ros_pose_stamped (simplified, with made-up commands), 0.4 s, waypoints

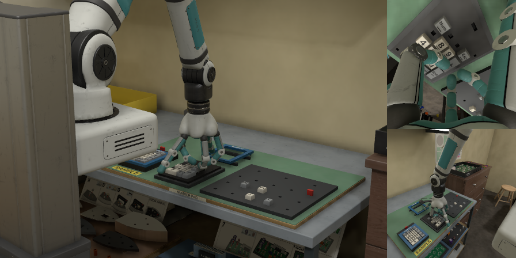R 515 116 45, 1 -1 -100, 11 -99 1, 20, tips 0 -18 133, 107 -35 135, 10 14 132, -11 15 133, -112 -36 130. Base. Camera -658 -990 640, 69 66 -29, 69 -72 0
pose: {position: {x: 0.5154, y: 0.1161, z: 0.0455}, orientation: {x: 0.999, y: 0.054, z: 0.003, w: 0.003}}
gripper: {position: 0.0200}
thumb: {thumb_x: 0.0000, thumb_y: -0.0177, thumb_z: 0.1329}
index: {index_x: 0.1065, index_y: -0.0350, index_z: 0.1347}
middle: {middle_x: 0.0105, middle_y: 0.0145, middle_z: 0.1324}
ring: {ring_x: -0.0108, ring_y: 0.0149, ring_z: 0.1330}
little: {little_x: -0.1124, little_y: -0.0363, little_z: 0.1296}
base: {forward: 0.0000, left: 0.0000, turn_left: 0.000}

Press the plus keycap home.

pose: {position: {x: 0.5164, y: 0.1014, z: 0.0468}, orientation: {x: 0.997, y: 0.055, z: 0.001, w: 0.057}}
gripper: {position: 0.0199}
thumb: {thumb_x: 0.0000, thumb_y: -0.0171, thumb_z: 0.1321}
index: {index_x: 0.1110, index_y: -0.0365, index_z: 0.1303}
middle: {middle_x: 0.0097, middle_y: 0.0143, middle_z: 0.1324}
ring: {ring_x: -0.0101, ring_y: 0.0150, ring_z: 0.1330}
little: {little_x: -0.1130, little_y: -0.0363, little_z: 0.1290}
base: {forward: 0.0001, left: -0.0001, turn_left: 0.000}
